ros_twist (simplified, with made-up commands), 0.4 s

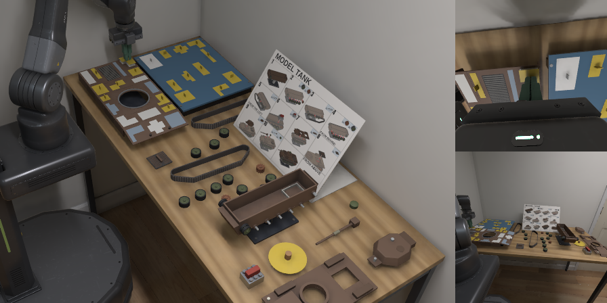R 469 241 886, 0 0 -100, 100 -2 0, 1. Base. Camera -302 -1422 2102, 44 58 -68, 82 -56 5

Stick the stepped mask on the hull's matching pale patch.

twist: {linear: {x: -0.001, y: 0.000, z: -0.026}, angular: {x: 0.01, y: 0.00, z: 0.00}}
gripper: {position: 0.000}
cmd_vel: {linear: {x: 0.000, y: 0.000}, angular: {z: 0.000}}
